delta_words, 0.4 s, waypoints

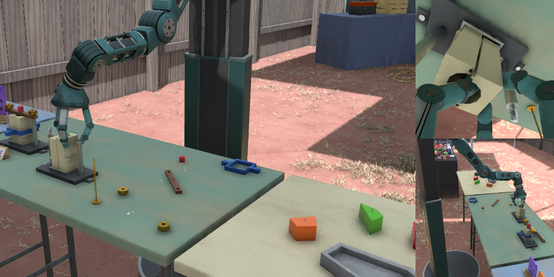R -367 452 1282, -5 98 -18, 83 -7 -56, 26, tips 0 -14 154, 21 12 152, -22 13 152. Base. Camera 555, 1 32 95, 100 -2 0

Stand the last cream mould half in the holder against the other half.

R up 12 tipaway 0 close 3t500504499i499500500m500499500 B500500500
